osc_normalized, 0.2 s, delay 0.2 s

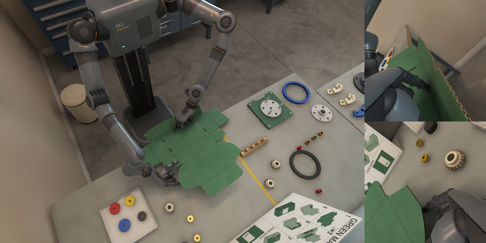R 722 -150 928, 15 98 -14, 72 -20 -67, 58, tips 17 -4 124, 28 97 125, 6 44 75, -13 40 66. L 503 30 864, 25 -1 -97, -8 100 -3, 69, tips 17 12 122, 29 -104 124, 6 -44 75, -13 -40 67. Base. Camera 929 -283 1892, -39 27 -88, 55 83 2

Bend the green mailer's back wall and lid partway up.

[0.000, 0.010, -0.002, 0.000, 0.000, 0.000, -0.20, 0.000, 0.000, 0.000, 0.000, 0.000, 0.000, 0.000, 0.000, 0.000, 0.000, 0.000, 0.000, 0.000, 0.000, 0.000, 0.000, 0.000, 0.000, -0.41, 0.000, 0.000, 0.000, 0.000, 0.000, 0.000, 0.000, 0.000, 0.000, 0.000, 0.000, 0.000, 0.000, 0.000, 0.000]
